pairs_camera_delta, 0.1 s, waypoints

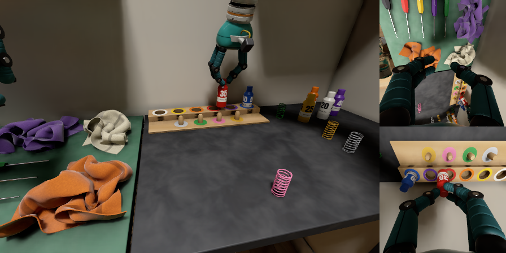R 102 -139 485, -7 72 69, -97 11 -21, 8, tips 0 -13 145, 12 10 146, -12 14 147. L -239 -52 200, -6 66 74, -17 -74 65, 30, tips 0 24 145, 12 -24 146, -12 -23 146. Base. Head -14 29. Camera 233, 0 -88 -48

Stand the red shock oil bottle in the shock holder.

R: position x=-16 y=+0 z=+10 rotation rx=+0.0 ry=+0.2 rz=+0.1 grip=-8 thumb thumb_x=+0 thumb_y=+6 thumb_z=-2 index index_x=+0 index_y=-5 index_z=-2 middle middle_x=+0 middle_y=-6 middle_z=-2 | L: position x=+0 y=+0 z=+0 grip=-1 thumb thumb_x=+0 thumb_y=+0 thumb_z=+0 index index_x=+0 index_y=+0 index_z=+0 middle middle_x=+0 middle_y=+0 middle_z=+0 | base forward=-1 left=-1 turn_left=+0.0 | head pan=+0.2 tilt=-0.3
